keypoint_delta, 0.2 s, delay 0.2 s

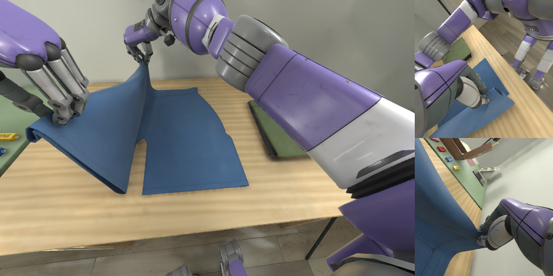R -241 225 537, -26 90 34, -97 -24 -10, 2, tips 14 34 125, 21 50 125, 7 52 126, -13 47 121. L -203 122 135, -22 97 -2, -97 -22 -5, 0, tips 14 -42 124, 19 -57 124, 4 -57 126, -12 -52 121. Base. Head -22 52. Camera 377, 0 79 62, 100 0 0

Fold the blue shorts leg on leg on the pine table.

R513503502496499500504502501t505537482i497477488m498487493r500500501 L516507502505501501496499501t505468483i501516493m501512494r500500500
